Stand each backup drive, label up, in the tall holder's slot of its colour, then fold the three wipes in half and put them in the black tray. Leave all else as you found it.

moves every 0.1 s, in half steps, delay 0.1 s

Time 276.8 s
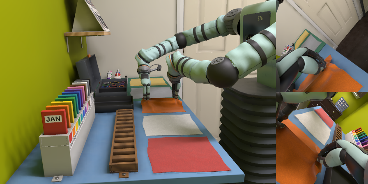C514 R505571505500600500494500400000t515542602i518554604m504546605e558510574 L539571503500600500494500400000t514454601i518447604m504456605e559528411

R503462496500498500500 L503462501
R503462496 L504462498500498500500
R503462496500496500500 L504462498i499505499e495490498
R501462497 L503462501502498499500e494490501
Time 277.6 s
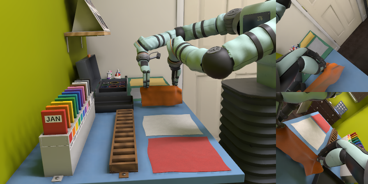C514 R505556505500600500498500400000t515542602i518554604m504545605e557502576 L539556504500600500498500400000t514454601i518447604m503457604e555520410

R503472496500498500500 L504472500500498500500
R501474497 L502476499t501490495
R501480497 L502480499
R501484497 L504484498
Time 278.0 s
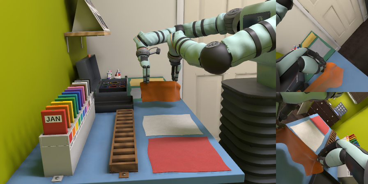C514 R505551504500600500499500400000t515542602i518554604m504545605e556499577 L539551504500600500499500400000t514453600i518446604m503458604e553517410

R502490499500498500500 L504490498i499507498m501505498
L504494498500498500500
hold
hold
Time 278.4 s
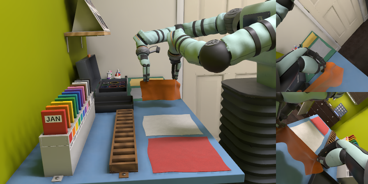C514 R505549505500600500500500400000t515542602i518554604m504545605e556498577 L539550504500600500499500400000t515452601i518446604m504458604e553516410

hold
hold
hold
hold
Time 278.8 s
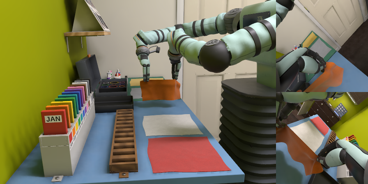C514 R505549505500600500500500400000t515542602i518554604m504545605e556498577 L539549504500600500500500400000t515452601i517446604m504458605e553515410

hold
hold
hold
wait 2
B507500500
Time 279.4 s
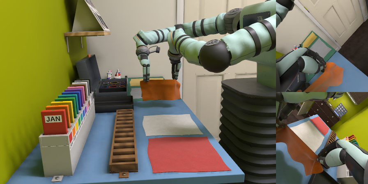C514 R505549505500600500500500400000t515542602i518554604m504545605e556498577 L539549504500600500500500400000t515452601i517446604m504458605e553515410

B521500500
B534500500
B543500500
B546501500
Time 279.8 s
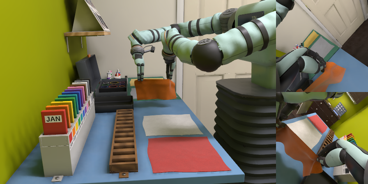C514 R496549504499600500500500400000t515542602i518554604m504545605e548498576 L530549504499600500500500400000t515452601i517446604m504458605e545516410

B542501500
B531500500
R517488498 B517500500
hold
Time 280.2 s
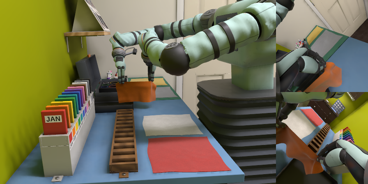C514 R477550503501600500500500400000t515542602i518554604m504545605e530498575 L511550502501600500500500400000t515452601i517446604m504458605e527516409

hold
hold
hold
hold
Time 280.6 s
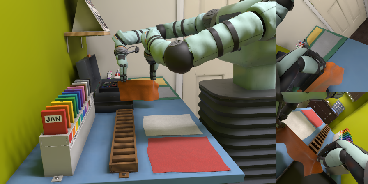C514 R479549503499600500500500400000t515542602i518554604m504545605e529498575 L513549502499600500500500400000t515452601i517446604m504458605e526515409

hold
hold
hold
L505496497
